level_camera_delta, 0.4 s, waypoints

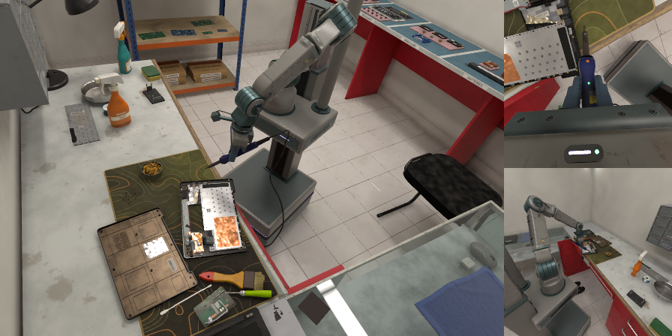R 20 739 790, -16 99 -1, -7 0 100, 21. Base. Camera 1615, 8 71 70, 99 -12 0

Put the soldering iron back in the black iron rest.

R397511613499533526480 B500500500
